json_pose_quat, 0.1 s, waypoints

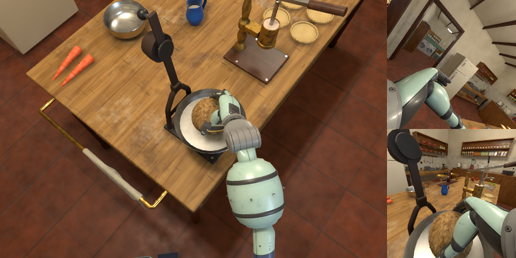R 652 -452 1004, 27 42 -87, 91 -40 10, 96, tips 15 -13 122, 21 98 126, 4 102 125, -12 97 122. L 437 428 1197, 76 -61 -23, -64 -76 -10, 96, tips 15 12 123, 21 -106 124, 4 -106 125, -13 -107 122. Camera 253 -383 1785, 41 -2 -91, -11 -99 -3
{"right": {"position": [0.652, -0.452, 1.004], "rotation": [0.100, -0.801, -0.539, -0.239], "gripper": 0.096, "thumb": [0.015, -0.013, 0.122], "index": [0.021, 0.098, 0.126], "middle": [0.004, 0.102, 0.125], "ring": [-0.012, 0.097, 0.122]}, "left": {"position": [0.437, 0.428, 1.197], "rotation": [0.174, 0.724, -0.297, 0.597], "gripper": 0.096, "thumb": [0.015, 0.012, 0.123], "index": [0.021, -0.106, 0.124], "middle": [0.004, -0.106, 0.125], "ring": [-0.013, -0.107, 0.122]}}

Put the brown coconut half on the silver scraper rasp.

{"right": {"position": [0.653, -0.452, 1.003], "rotation": [0.101, -0.801, -0.542, -0.235], "gripper": 0.085, "thumb": [0.014, -0.011, 0.123], "index": [0.020, 0.096, 0.127], "middle": [0.004, 0.100, 0.126]}, "left": {"rotation": [0.173, 0.724, -0.298, 0.598]}}
